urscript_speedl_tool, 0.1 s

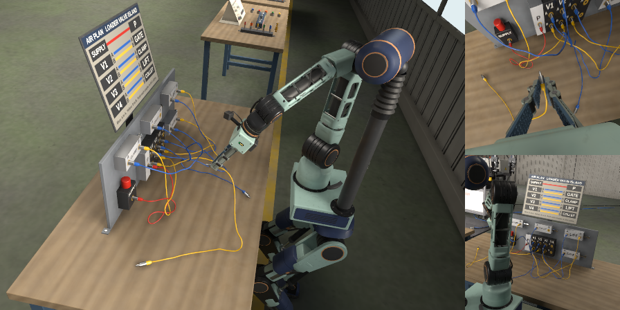R 28 750 972, -49 86 11, 21 -1 98, 12. Base. Camera 955, 6 59 81, 99 -11 0

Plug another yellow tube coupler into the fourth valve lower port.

speedl(in_tool([0.010, 0.283, -0.008, 0.14, 0.02, -0.07]), a=5)
rq_move(255)
set_base([0.000, 0.000, 0.00])
